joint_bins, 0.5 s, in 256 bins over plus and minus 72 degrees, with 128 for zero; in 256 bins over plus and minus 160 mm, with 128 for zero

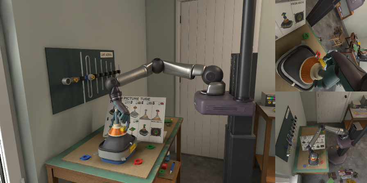R joints 19 81 72 70 133 -78 39, 568 199 182, 29 29 -91, -96 10 -28, 49, tips 15 6 124, 13 94 125, 7 46 62, -10 43 56, -22 42 51. Torso joints 820. Base. Camera 244 1130 552, 22 -96 -18, -98 -22 -3

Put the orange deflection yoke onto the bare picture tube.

128 128 128 128 128 128 128 169 128 119 128 130 131 128 127 126 139 128 126 133 128 127 133 128 128 128 128
